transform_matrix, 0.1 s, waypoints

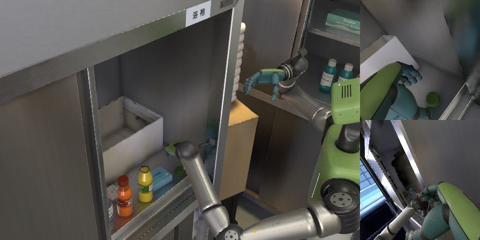R 367 -63 1436, 6 91 -40, 97 4 23, 77, tips 15 1 124, 21 93 125, 4 93 125, -12 94 122, -28 95 107. L 631 14 1111, 2 -24 -97, -65 73 -20, 64, tips 15 -7 125, 21 -86 125, 4 -87 125, -12 -87 121, -26 -83 111. Camera 312 1168 2151, 22 -79 -58, -95 -30 3
right matrix: -0.229 0.972 0.057 0.367 0.404 0.042 0.914 -0.063 0.886 0.232 -0.402 1.436; gripper: 0.077; thumb: 0.015 0.001 0.124; index: 0.021 0.093 0.125; middle: 0.004 0.093 0.125; ring: -0.012 0.094 0.122; little: -0.028 0.095 0.107
left matrix: -0.760 -0.650 0.022 0.631 -0.635 0.734 -0.240 0.014 0.140 -0.196 -0.971 1.111; gripper: 0.064; thumb: 0.015 -0.007 0.125; index: 0.021 -0.086 0.125; middle: 0.004 -0.087 0.125; ring: -0.012 -0.087 0.121; little: -0.026 -0.083 0.111

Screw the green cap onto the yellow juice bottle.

right matrix: -0.235 0.968 0.089 0.372 0.403 0.014 0.915 -0.027 0.885 0.251 -0.393 1.429; gripper: 0.078; thumb: 0.015 0.000 0.124; middle: 0.004 0.094 0.125; ring: -0.013 0.095 0.122; little: -0.028 0.095 0.106
left matrix: -0.860 -0.510 -0.002 0.635 -0.506 0.855 -0.114 0.007 0.060 -0.097 -0.994 1.109; middle: 0.004 -0.086 0.125; little: -0.028 -0.088 0.109
